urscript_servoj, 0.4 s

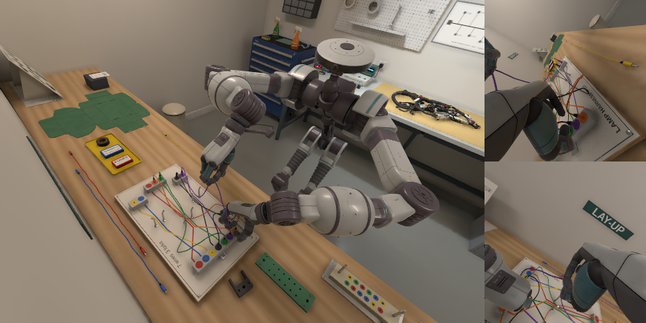R joints 131 26 -82 90 -123 81 -116, 886 4 258, 14 0 -99, 99 0 14, 0, tips 25 56 133, 28 72 135, 9 56 79. L joints 115 41 -80 83 103 -51 -62, 896 104 80, 42 -5 -91, -1 100 -6, 10, tips 24 -36 133, 26 -80 135, 8 -54 93. Torso joints 355. Base. Camera 1207 352 777, -59 -45 -67, -68 72 11
servoj([2.2849, 0.4606, -1.4294, 1.5712, -2.1447, 1.4219, -2.0306]) # right
rq_move(255) # right
set_thumb([0.025, 0.056, 0.133]) # right
set_index([0.028, 0.072, 0.135]) # right
set_middle([0.009, 0.056, 0.079]) # right
servoj([2.0116, 0.7124, -1.4018, 1.4531, 1.7934, -0.8925, -1.0762]) # left
rq_move(233) # left
set_thumb([0.024, -0.036, 0.133]) # left
set_index([0.026, -0.080, 0.135]) # left
set_middle([0.008, -0.054, 0.093]) # left
set_torso([0.355])
set_base([0.000, 0.000, 0.0000])

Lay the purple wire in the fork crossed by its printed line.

servoj([2.2825, 0.4607, -1.4304, 1.5709, -2.1454, 1.4202, -2.0302]) # right
set_thumb([0.029, 0.076, 0.119]) # right
set_index([0.031, 0.053, 0.123]) # right
servoj([2.0129, 0.7096, -1.4167, 1.4446, 1.8020, -0.8801, -1.0863]) # left
rq_move(232) # left
set_index([0.026, -0.080, 0.136]) # left
set_torso([0.356])
set_base([0.000, 0.000, -0.0001])
